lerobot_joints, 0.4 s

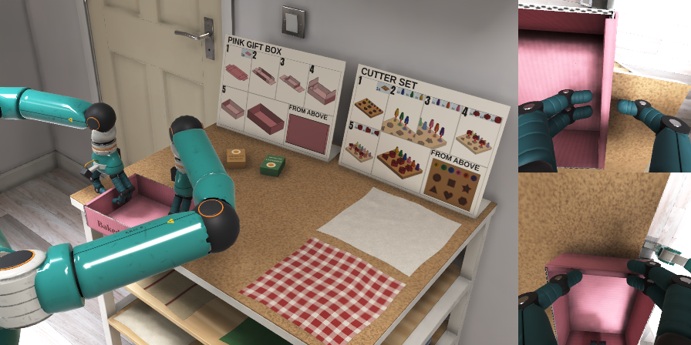R joints 115 59 -69 92 95 -95 -135, 553 -138 74, 0 1 -100, -96 -26 -1, 60, tips 0 -39 136, 12 38 139, -12 38 138. L joints 116 60 -77 101 -84 88 164, 518 124 35, -1 0 -100, -12 99 0, 30, tips 0 24 130, 12 -23 130, -12 -23 131. Torso joints 343. Base. Camera -197 -973 897, 65 55 -53, 64 -76 0
{"right_j1.pos": 114.8, "right_j2.pos": 58.5, "right_j3.pos": -68.6, "right_j4.pos": 92.5, "right_j5.pos": 95.5, "right_j6.pos": -95.4, "right_j7.pos": -134.9, "right_grip.pos": 47, "right_thumb_x.pos": 0.0, "right_thumb_y.pos": -38.9, "right_thumb_z.pos": 136.4, "right_index_x.pos": 11.5, "right_index_y.pos": 37.8, "right_index_z.pos": 138.5, "right_middle_x.pos": -11.5, "right_middle_y.pos": 37.9, "right_middle_z.pos": 137.6, "left_j1.pos": 116.0, "left_j2.pos": 59.5, "left_j3.pos": -76.6, "left_j4.pos": 101.2, "left_j5.pos": -83.7, "left_j6.pos": 88.2, "left_j7.pos": 164.2, "left_grip.pos": 24, "left_thumb_x.pos": 0.0, "left_thumb_y.pos": 24.3, "left_thumb_z.pos": 129.8, "left_index_x.pos": 11.5, "left_index_y.pos": -22.8, "left_index_z.pos": 130.5, "left_middle_x.pos": -11.5, "left_middle_y.pos": -22.9, "left_middle_z.pos": 130.7, "t1.pos": 343.1, "forward.pos": 0.0, "left.pos": 0.0, "turn_left.pos": 0.0}

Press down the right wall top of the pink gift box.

{"right_j1.pos": 113.6, "right_j2.pos": 58.0, "right_j3.pos": -69.3, "right_j4.pos": 92.1, "right_j5.pos": 94.7, "right_j6.pos": -94.7, "right_j7.pos": -135.2, "right_grip.pos": 48, "right_thumb_x.pos": 0.0, "right_thumb_y.pos": -39.3, "right_thumb_z.pos": 137.4, "right_index_x.pos": 11.5, "right_index_y.pos": 38.2, "right_index_z.pos": 138.9, "right_middle_x.pos": -11.5, "right_middle_y.pos": 37.6, "right_middle_z.pos": 138.7, "left_j1.pos": 116.1, "left_j2.pos": 59.4, "left_j3.pos": -76.6, "left_j4.pos": 100.7, "left_j5.pos": -83.7, "left_j6.pos": 88.3, "left_j7.pos": 164.0, "left_grip.pos": 24, "left_thumb_x.pos": 0.0, "left_thumb_y.pos": 24.4, "left_thumb_z.pos": 129.7, "left_index_x.pos": 11.5, "left_index_y.pos": -23.4, "left_index_z.pos": 130.3, "left_middle_x.pos": -11.5, "left_middle_y.pos": -23.5, "left_middle_z.pos": 130.6, "t1.pos": 342.5, "forward.pos": 0.1, "left.pos": 0.0, "turn_left.pos": 0.0}
